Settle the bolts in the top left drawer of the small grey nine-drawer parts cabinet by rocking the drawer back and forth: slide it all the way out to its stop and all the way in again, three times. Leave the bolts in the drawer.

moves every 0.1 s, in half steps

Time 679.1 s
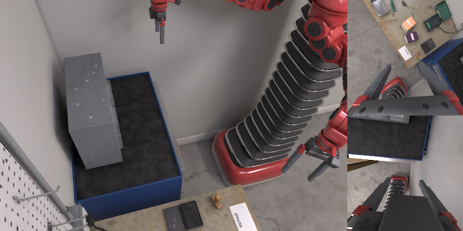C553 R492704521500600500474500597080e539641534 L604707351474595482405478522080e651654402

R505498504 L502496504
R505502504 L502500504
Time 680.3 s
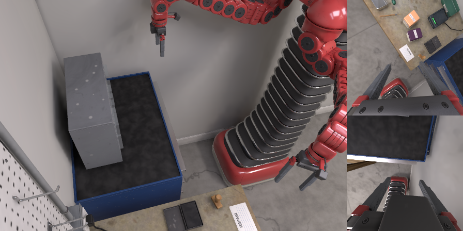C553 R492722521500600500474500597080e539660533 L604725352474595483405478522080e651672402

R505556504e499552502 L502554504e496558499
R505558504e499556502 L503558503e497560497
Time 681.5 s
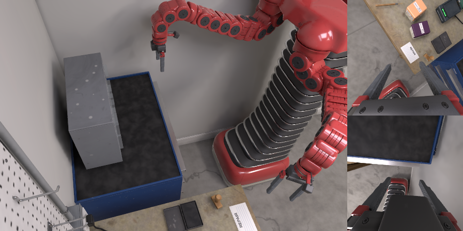C553 R492746521500600500474500597080e539683534 L604749352474595483405478522080e651696402

hold
hold
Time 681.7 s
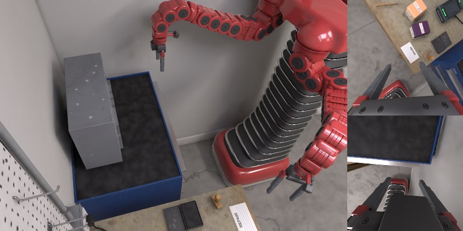C553 R492746521500600500474500597080e539683534 L605749352474595483405478522080e651697402

hold
hold
Re500500500 L476494509500500506460e481520497
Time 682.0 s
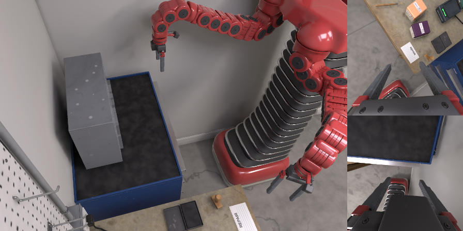C553 R492746521500600500474500597080e539683534 L605749352474595483405478522080e651697402

Re502500501 L450490518501498511460e470530498
L411486529501496520460
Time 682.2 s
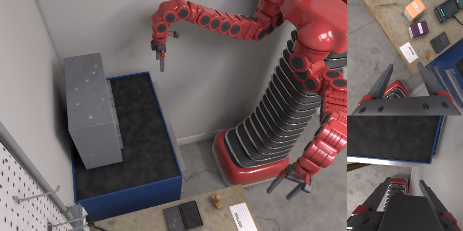C553 R492746521500600500474500597080e539683534 L603749352473595483405477522068e649699402

L388482534503494524469
L371480541505492528500
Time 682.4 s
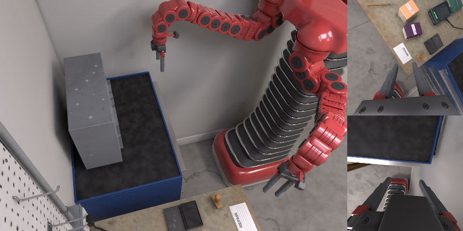C553 R492746521500600500474500597080e539683534 L594748355467593483407470521032e646701403

L364478546505492531500
L363476547505492531500
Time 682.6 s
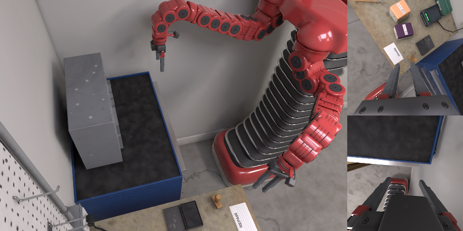C553 R492746521500600500474500597080e539683534 L583746358460590484409463518030e641703403

L364474549504492532500
L366474550505492531500
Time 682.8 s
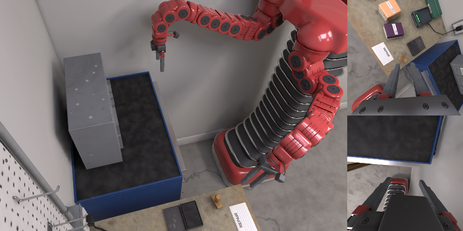C553 R492746521500600500474500597080e539683534 L575745361455588484411457516030e636704405

L367474551504492532500e431536524
L366474553504492532500e416550533
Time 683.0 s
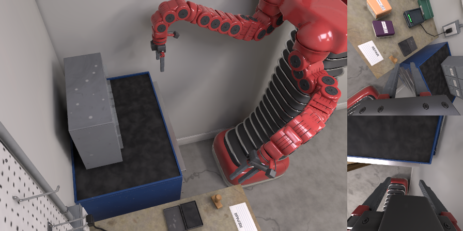C553 R492746521500600500474500597080e539683534 L562743365447583484415448513030e632706407

L366474556504492532500e395568544
L368472557504492532500e382574553
